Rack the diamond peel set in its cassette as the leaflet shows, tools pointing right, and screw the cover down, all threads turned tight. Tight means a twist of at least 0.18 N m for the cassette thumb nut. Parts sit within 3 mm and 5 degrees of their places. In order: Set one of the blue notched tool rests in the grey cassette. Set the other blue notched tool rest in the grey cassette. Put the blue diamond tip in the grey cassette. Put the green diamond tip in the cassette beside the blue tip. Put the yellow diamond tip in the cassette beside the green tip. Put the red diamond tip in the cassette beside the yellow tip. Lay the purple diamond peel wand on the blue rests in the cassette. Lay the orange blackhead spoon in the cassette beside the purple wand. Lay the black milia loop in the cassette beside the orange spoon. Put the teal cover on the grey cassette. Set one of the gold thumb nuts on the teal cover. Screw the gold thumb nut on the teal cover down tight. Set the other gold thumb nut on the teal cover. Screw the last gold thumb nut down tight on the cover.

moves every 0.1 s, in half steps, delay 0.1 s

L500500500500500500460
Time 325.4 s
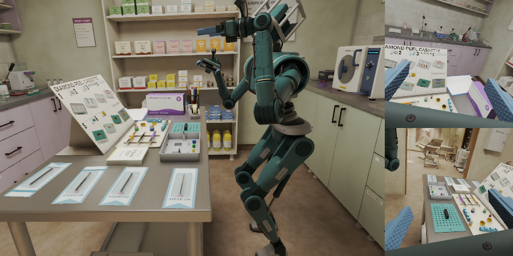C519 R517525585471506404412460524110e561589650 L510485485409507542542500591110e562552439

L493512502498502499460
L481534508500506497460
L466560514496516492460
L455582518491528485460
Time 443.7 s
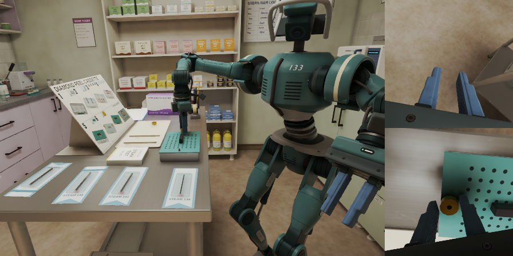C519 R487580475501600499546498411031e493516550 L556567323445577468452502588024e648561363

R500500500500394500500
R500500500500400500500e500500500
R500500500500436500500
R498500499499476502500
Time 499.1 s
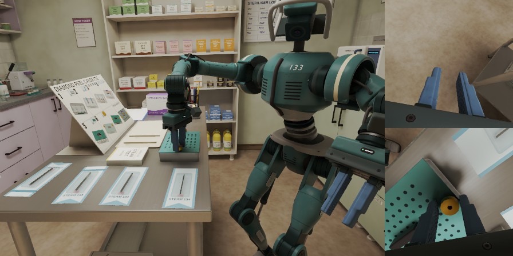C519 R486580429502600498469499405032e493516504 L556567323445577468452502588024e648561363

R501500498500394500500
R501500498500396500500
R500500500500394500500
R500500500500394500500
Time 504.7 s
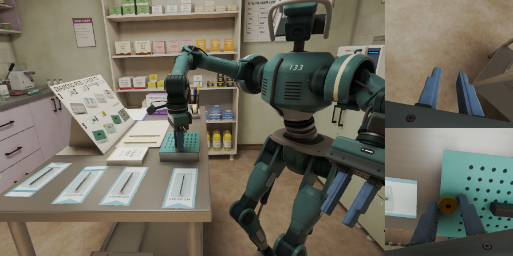C519 R486580429502600498454503589032e495509503 L556567323445577468452502588024e648561363

R500500500500396500500e497506503
R501500498500394500500
R501500498500394500500
R500502500500394500500
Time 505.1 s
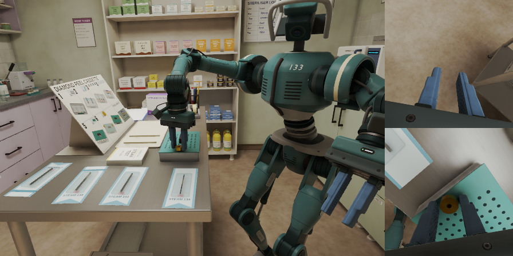C519 R486580429502600499405502531032e495511503 L556567323445577468452502588024e648561363

R500500500498394499500
R500500500498394499500
R500500500500394500500
R500500500499394502500
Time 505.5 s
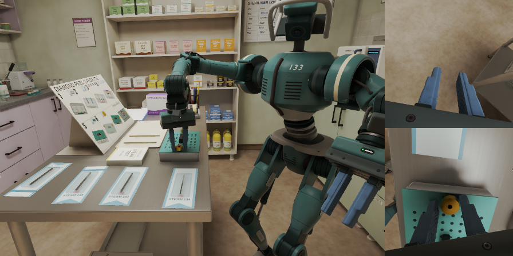C519 R486580429502600499411501454032e494514504 L556567323445577468452502588024e648561363

R500500500499394502500
R500500500500396500500e500502500
R501500498500396500500
R501500498500394500500
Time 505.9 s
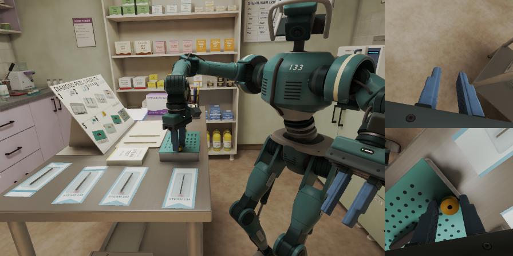C519 R486580429502600498469499405032e493516504 L556567323445577468452502588024e648561363

R500500500500394500500
R500500500500396500500
R500500500500396500500
R500500500500394500500
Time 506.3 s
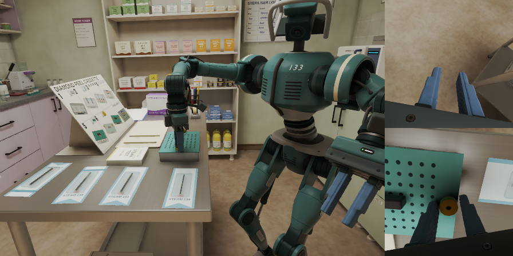C519 R486580429502600498545498411032e493518504 L556567323445577468452502588024e648561363

R500502500500396500500
R500502500500402500500
R500500500500438500500
R500498500500478500500
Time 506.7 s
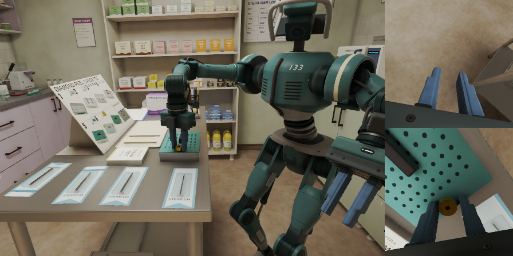C519 R486580429502600499590497456032e492520504 L556567323445577468452502588024e648561363

R500500500
hold
R500500500500504500488
R500500500500516500500
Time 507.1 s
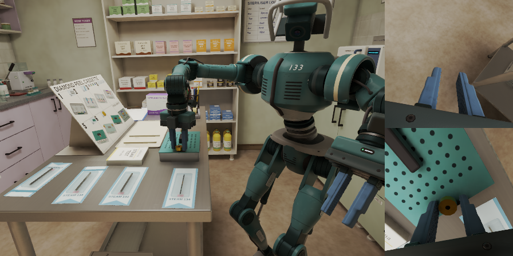C519 R485580429502600499590498457026e492520504 L556567323445577468452502588024e648561363

R501500498500536500500e502492501
R503500500500566500500
R503500500500590500500
R503500500500602500494
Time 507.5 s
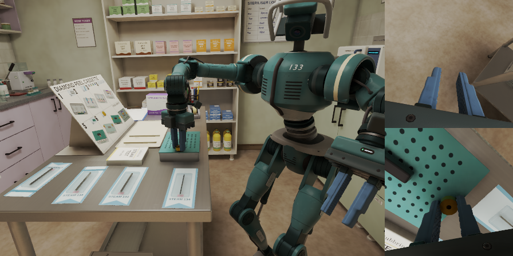C519 R485580429502600499563498422024e493519504 L556567323445577468452502588024e648561363

R503500500500606500500e503488497
R503500500500606500500
R503500500500606500500
R503500500500606500500
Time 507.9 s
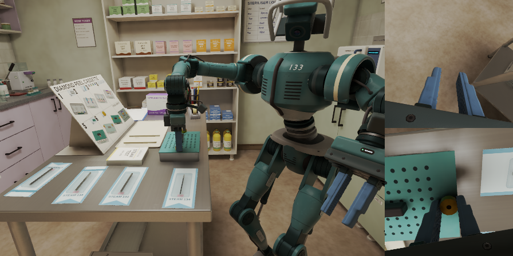C519 R485580429502600499489499401024e493517504 L556567323445577468452502588024e648561363

R503500500500604500500
R502500501498606499500e503484500
R502500501498606499500
R502500501501606498500
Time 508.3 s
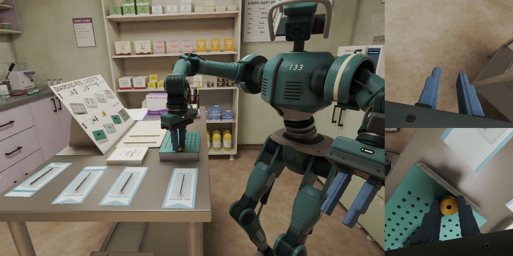C519 R485580429502600498422500437024e494514504 L556567323445577468452502588024e648561363

R502500501501604498500
R502500501501606498500
R502500501501604498500
R502500501501606498500
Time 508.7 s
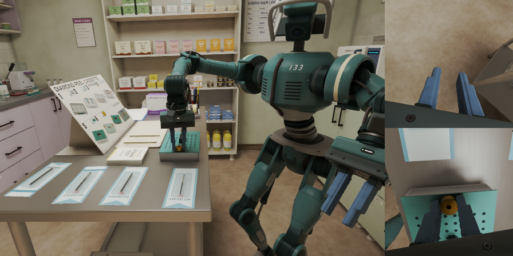C519 R485580429502600498400502509024e494513503 L556567323445577468452502588024e648561363

R502500501501608498500e507480498
R502500501501606498500
R502500501501604498500
R502500501500604500500
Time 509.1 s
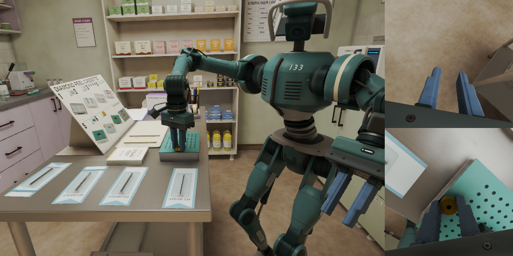C519 R485580429502600498436503577024e495509502 L556567323445577468452502588024e648561363

R502500501500606500500
R502500501501606498500
R502500501501606498500
R500500503501606498500
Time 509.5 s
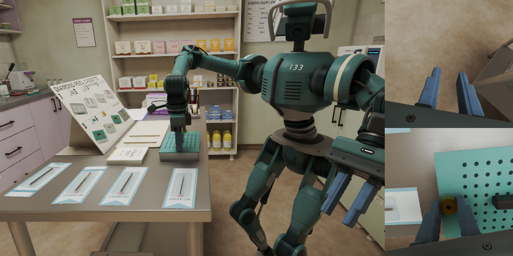C519 R485580429502600498510502600024e496506502 L556567323445577468452502588024e648561363

R500500503500606500500e511478493
R500500503500606500500
R500498503501606498500
R500498503501606498500
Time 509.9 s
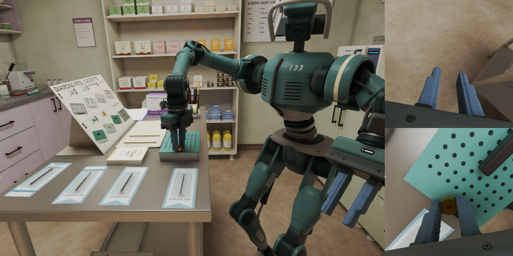C519 R486580429502600498577500563024e498502500 L556567323445577468452502588024e648561363

R500498503501598498500
R500498503502562501500
hold
R500498503501504498500
